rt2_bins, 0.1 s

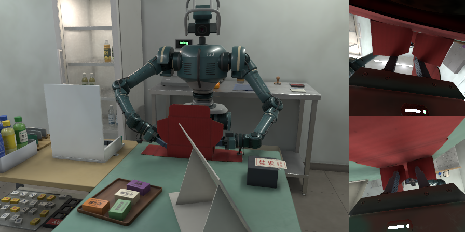R 464 -94 36, -4 84 -54, -100 -4 1, 43. L 459 108 67, 3 -100 -9, 100 3 2, 43. Base. Camera 1801 268 559, -94 -23 -26, -24 97 -1

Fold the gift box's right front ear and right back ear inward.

0 128 136 128 128 128 127 101 128 128 128 128 128 128 153 128 128 128
